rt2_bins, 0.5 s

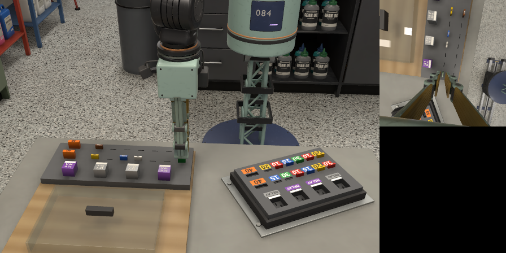R 923 -269 73, -1 1 -100, -100 1 1, 16. Base. Camera 1729 -198 659, -84 -5 -55, -6 100 0

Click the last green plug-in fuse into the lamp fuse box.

0 127 128 126 128 128 128 232 128 128 128
